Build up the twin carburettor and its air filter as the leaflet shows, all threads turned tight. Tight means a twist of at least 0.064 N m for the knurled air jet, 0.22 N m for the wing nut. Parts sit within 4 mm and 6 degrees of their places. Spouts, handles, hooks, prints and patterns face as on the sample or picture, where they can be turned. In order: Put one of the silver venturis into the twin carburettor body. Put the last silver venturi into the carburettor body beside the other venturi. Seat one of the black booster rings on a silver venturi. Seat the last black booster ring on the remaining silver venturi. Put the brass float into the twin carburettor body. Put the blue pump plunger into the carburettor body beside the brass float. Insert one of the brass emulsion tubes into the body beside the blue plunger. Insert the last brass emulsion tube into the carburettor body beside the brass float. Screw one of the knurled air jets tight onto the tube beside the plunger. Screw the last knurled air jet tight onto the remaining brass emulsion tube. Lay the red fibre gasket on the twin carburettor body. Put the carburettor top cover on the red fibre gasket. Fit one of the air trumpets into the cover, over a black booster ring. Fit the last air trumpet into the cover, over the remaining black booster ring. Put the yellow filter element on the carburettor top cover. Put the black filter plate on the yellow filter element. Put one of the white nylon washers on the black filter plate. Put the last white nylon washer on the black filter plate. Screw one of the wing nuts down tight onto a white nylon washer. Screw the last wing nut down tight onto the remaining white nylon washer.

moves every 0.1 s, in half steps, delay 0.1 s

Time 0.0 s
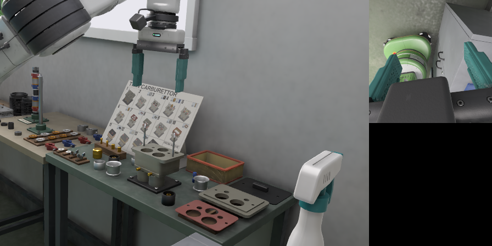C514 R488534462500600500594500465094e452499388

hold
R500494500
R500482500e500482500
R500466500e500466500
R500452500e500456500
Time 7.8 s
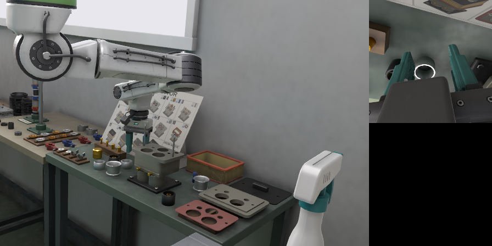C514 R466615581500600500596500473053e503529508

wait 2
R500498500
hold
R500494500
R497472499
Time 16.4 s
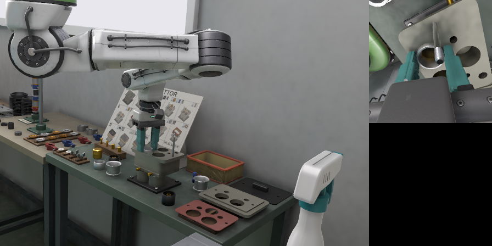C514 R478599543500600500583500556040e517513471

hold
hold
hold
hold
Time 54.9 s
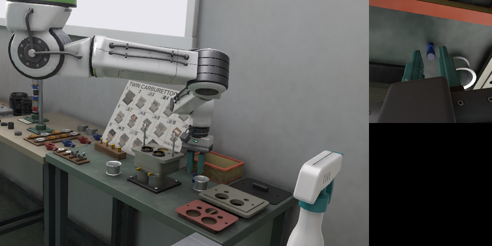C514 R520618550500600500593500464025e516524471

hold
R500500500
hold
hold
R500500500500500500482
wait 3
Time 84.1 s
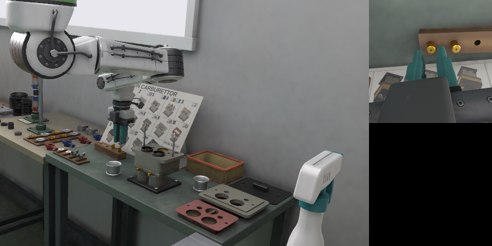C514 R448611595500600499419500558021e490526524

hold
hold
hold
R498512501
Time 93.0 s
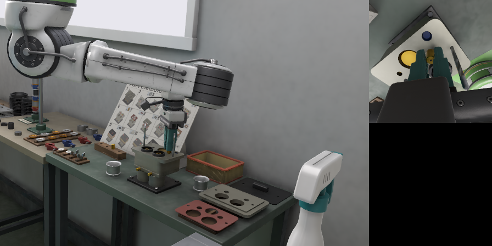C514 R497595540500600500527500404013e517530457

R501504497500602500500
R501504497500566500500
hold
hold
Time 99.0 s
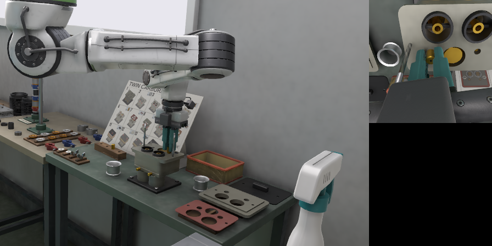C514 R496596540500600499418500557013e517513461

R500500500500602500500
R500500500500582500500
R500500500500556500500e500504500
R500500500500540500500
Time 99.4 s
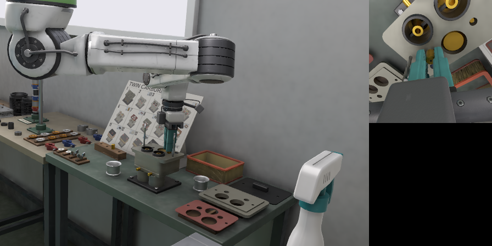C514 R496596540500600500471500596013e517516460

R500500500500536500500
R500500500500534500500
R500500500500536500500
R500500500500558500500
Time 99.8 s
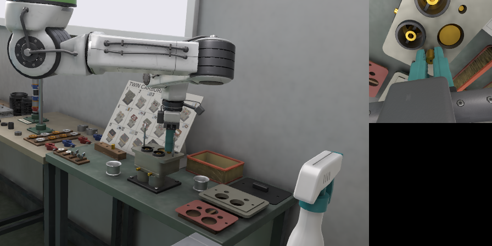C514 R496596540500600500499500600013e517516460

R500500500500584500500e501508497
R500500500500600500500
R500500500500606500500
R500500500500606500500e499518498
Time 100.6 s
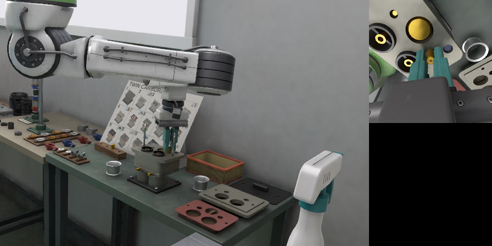C514 R496596540500600500597500525013e517522458

R500500500500606500500
R500500500500606500500e499516496
R500500500500606500500
R500500500500606500500
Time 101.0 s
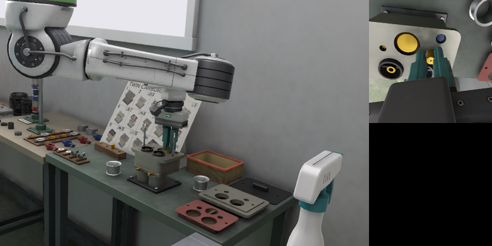C514 R496596540500600500582500443013e517527457

R500500500500606500500e497520499
R500500500500606500500
R500500500500606500500e497518499
R500500500500606500500
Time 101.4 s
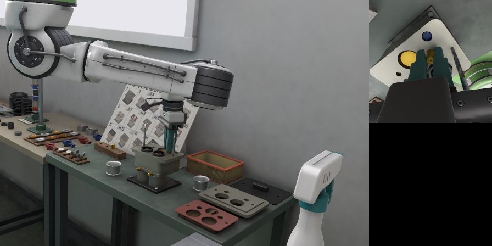C514 R496596540500600500519500402013e516531457

R500500500500602500500
R500500500500570500500
R500500500500530500500
hold
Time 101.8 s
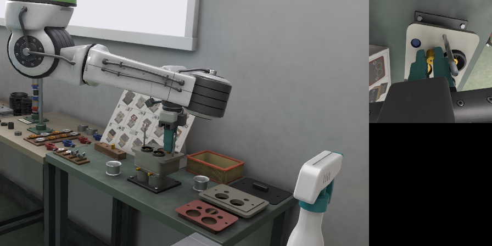C514 R496596540500600500460500408013e516535456

hold
R500500500500500500510
R500500500500500500506
hold
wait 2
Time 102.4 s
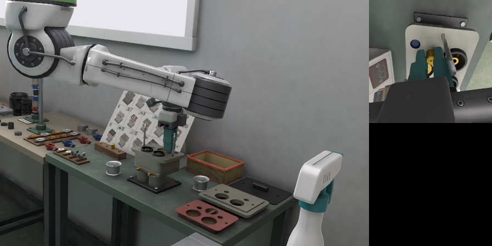C514 R496596540500600500459500409016e516535456

hold
R500500500500498500500e502492499
R500500500500462500500e503482503
R500498500500418500500
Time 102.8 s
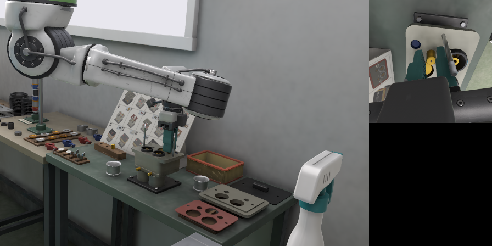C514 R497596540500600500463500407019e516535456

R498498501500392500500
R499498498500386500500e504476499
R499498498500384500500
R500500500500384500500e503474503
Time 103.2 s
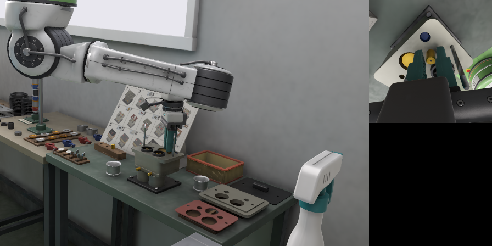C514 R496596540500600500538500407019e517530457

R500500500500384500500
R500498500500386500500
R500498500500386500500e502476506
R500500500500384500500
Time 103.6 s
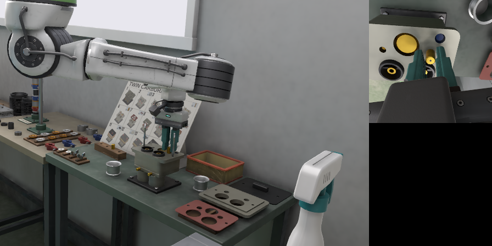C514 R496596540500600500594500466019e517526457

R500500500500384500500
R500498500500384500500e501480504
R500498500500384500500
R499498498500386500500e501478502
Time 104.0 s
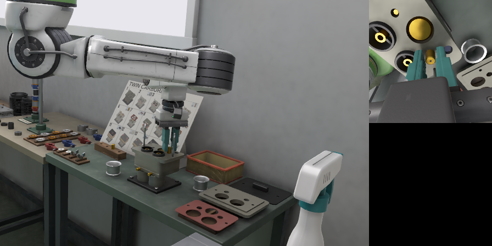C514 R496596540500600500582500557019e517520458

R500500500500386500500
R500500500500384500500e501480504
R500500500500384500500
R500498500500384500500
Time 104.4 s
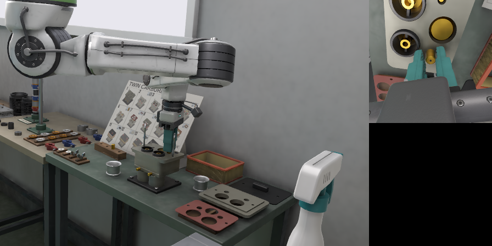C514 R497596540500600500513500599019e517517459

R498500501500384500500e501484502
R498498501500384500500
R499498498500386500500
R499500498500388500500e500484500
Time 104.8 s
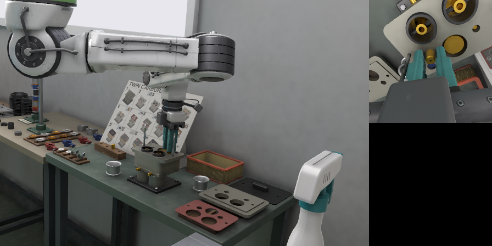C514 R496596540500600500435500576019e517514460

R500500500500422500500
R501498502500466500500
hold
hold
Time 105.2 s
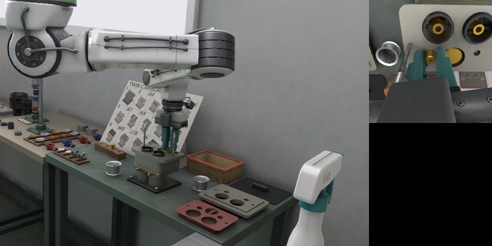C514 R496596540500600500413500549019e517512461

R499500498500502500489
hold
hold
hold
R500498500500502500500
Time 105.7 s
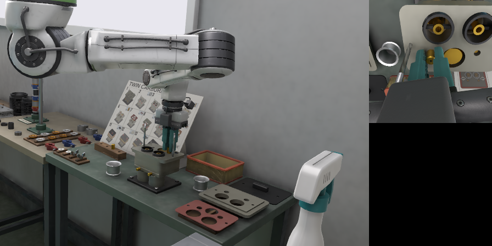C514 R496596540500600500413500549013e517512461

R500498500500534500500
R500498500500576500500
R500498500502600499500e499510498
R500498500500604500500
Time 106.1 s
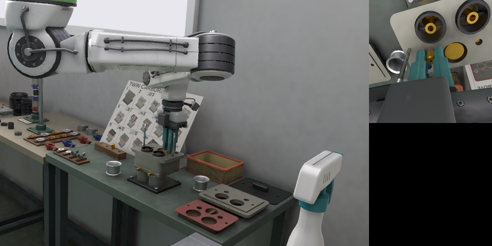C514 R496596540500600500443500582013e517514460

R500498500500606500500
R500498500500604500500e501510496
R500498500500582500500
R500498500500556500500
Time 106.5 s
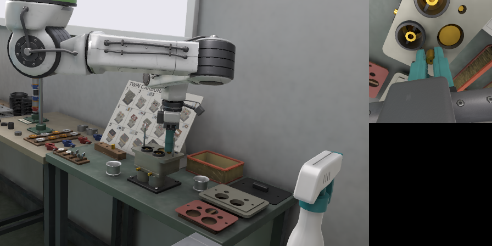C514 R496596540500600500504500600013e517516459

R500498500500540500500
R500498500500536500500
R500498500500534500500
R502498499500536500500
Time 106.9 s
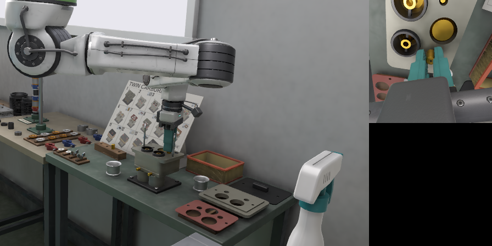C514 R496596540500600500537500593013e517518459

R502498499500558500500e501502502
R500498500500586500500
R500498500499600498500
R500498500500604500500e499514498
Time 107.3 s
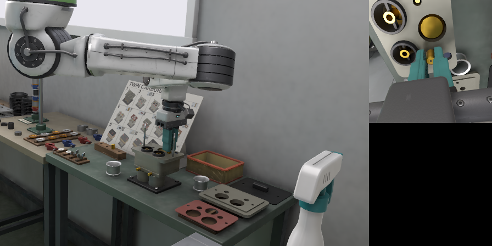C514 R496596540500600500575500567013e517519459

R500498500500606500500
R500498500500606500500
R499498498500606500500e499518496
R499498498500606500500
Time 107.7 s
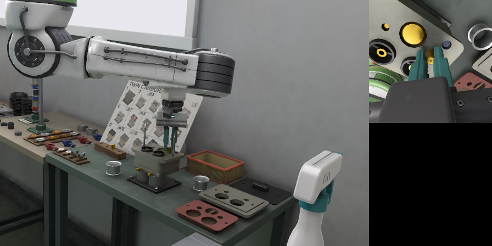C514 R496596540500600500600500496013e517523458

R499498498500606500500e499516496
R499500498500606500500
R500498500500606500500e499516496
R500498500500606500500
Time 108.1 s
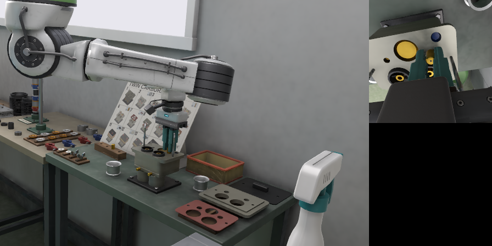C514 R496596540500600500569500428013e517527457

R500498500500606500500e497520499
R500498500500606500500
R500498500500606500500e497520497
R500498500500602500500
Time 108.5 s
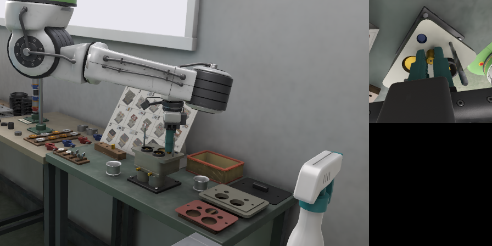C514 R496596540500600500499500400013e516532457

R500498500500572500500
hold
R500498500502506499500
hold
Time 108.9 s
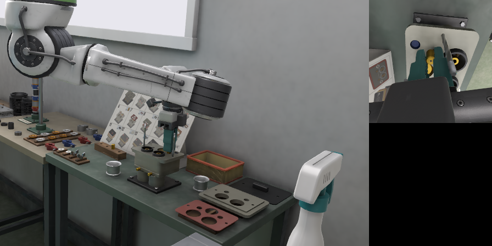C514 R496596540500600500459500409013e516535457

R500498500500500500500
R500498500500500500510
R500498500500500500505
hold
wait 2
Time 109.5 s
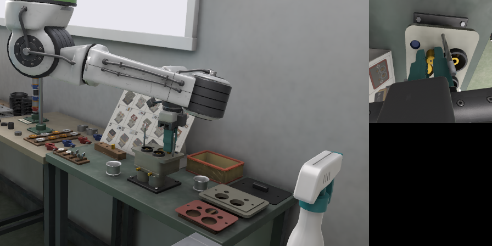C514 R497596540500600500458500409018e516535456

hold
R498500501500482500500e503490501
R498500501500440500500
R499500498500402500500e504474501
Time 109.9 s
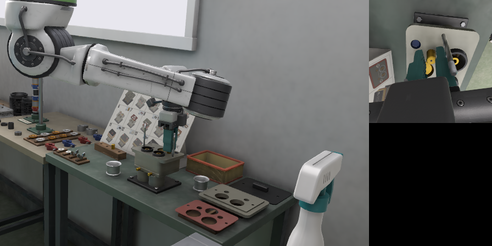C514 R496596540500600500463500407018e516534457

R499500498500388500500
R500498500500386500500
R498500501500384500500e503476503
R500498500500384500500
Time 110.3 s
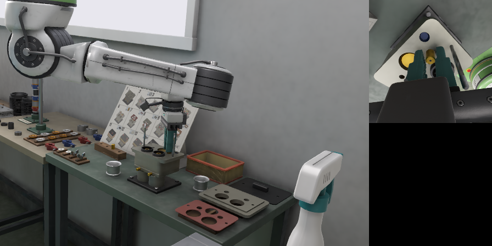C514 R496596540500600500537500407018e517530457

R500498500500384500500
R502500499500386500500e502474506
R500500500500386500500
R500498500500384500500
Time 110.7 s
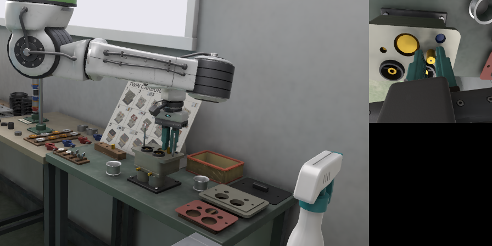C514 R496596540500600500594500465018e517525458

R500498500500384500500
R499500498500384500500e501476504
R499500498500386500500
R500498500500386500500
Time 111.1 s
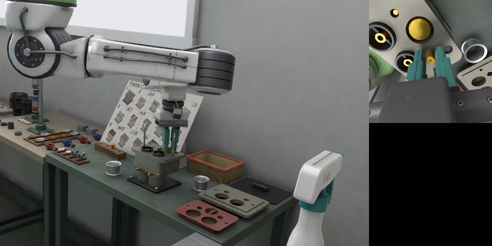C514 R496596540500600500583500556018e517520459

R500498500500384500500e501484504
R500500500500384500500
R500498500500384500500e501480502
R500500500500384500500
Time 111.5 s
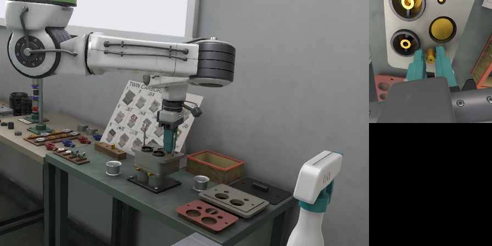C514 R496596540500600500525500597018e517517459

R498498501500386500500e501482502
R498498501500386500500
R500500500500384500500e499484504
R500500500500402500500
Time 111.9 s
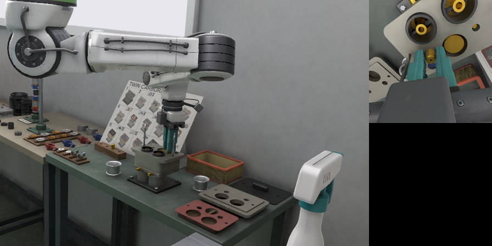C514 R496596540500600500445500583018e517514460

R500498500502446499500
R500498500500482500500
hold
hold
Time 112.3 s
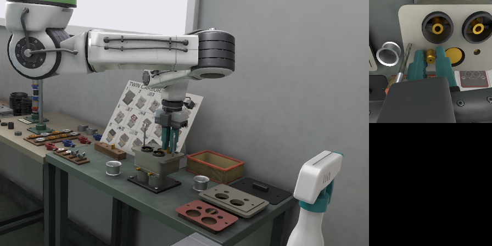C514 R496596540500600500413500550018e517512461

R499498498500500500482
hold
R500500500
hold
hold
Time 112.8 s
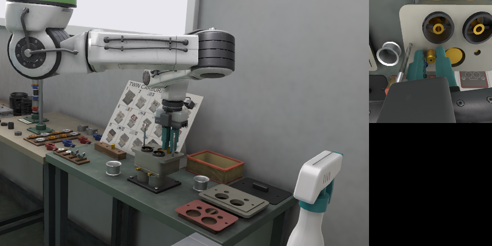C514 R496596540500600499413500550014e517512461

hold
R500498500502504499500
R500500500502536499500
R500500500500576500500e501504497
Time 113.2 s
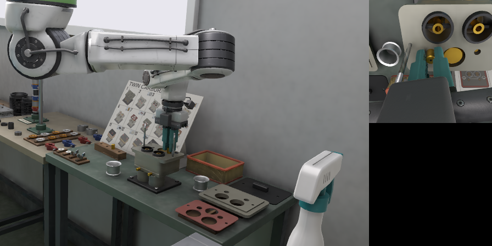C514 R496596540500600500419500558013e517513460

R500500500500598500500
R500500500500604500500
R500500500500606500500e501512496
R500500500500604500500
